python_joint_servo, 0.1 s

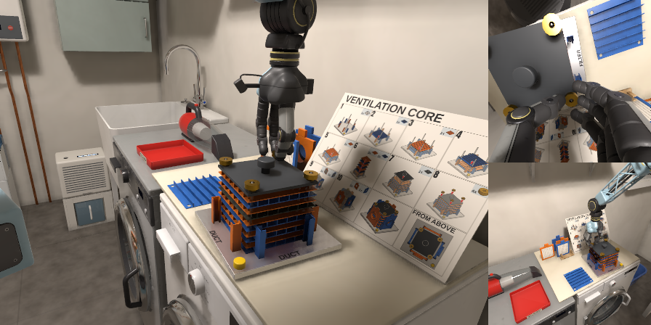R joints 15 26 2 109 -1 45 -61, 659 -139 179, 0 0 -100, 65 76 0, 20, tips 0 -19 175, 30 13 176, 0 24 179, -30 13 176. Torso joints 529. Base. Camera 92 -519 402, 71 60 -36, 65 -76 3
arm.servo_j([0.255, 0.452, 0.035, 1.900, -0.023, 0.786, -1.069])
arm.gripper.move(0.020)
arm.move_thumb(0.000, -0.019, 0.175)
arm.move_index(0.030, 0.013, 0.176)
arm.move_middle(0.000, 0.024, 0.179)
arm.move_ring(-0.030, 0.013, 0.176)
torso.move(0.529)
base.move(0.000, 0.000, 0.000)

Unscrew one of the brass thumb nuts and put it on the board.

arm.servo_j([0.339, 0.457, 0.136, 1.899, -0.085, 0.787, -1.429])
arm.gripper.move(0.006)
arm.move_thumb(0.000, -0.011, 0.172)
arm.move_middle(0.000, 0.011, 0.175)
arm.move_ring(-0.030, 0.014, 0.176)
